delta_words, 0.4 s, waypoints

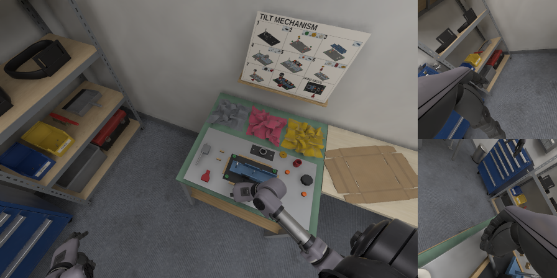R 148 860 188, 9 97 24, -99 11 -8, 3, tips 16 37 124, 21 51 123, 5 60 126, -12 43 56, -28 40 50. L -447 779 -23, 0 100 0, 58 0 -81, 96, tips 15 12 123, 26 -105 124, 5 -106 125, -16 -106 122, -40 -102 103. Base. Head -36 60. Camera 1668, 0 87 50, 100 0 0

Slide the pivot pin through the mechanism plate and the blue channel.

R down 8 close 3t498506498i500502500m500491496r500500500l500499501 E500500
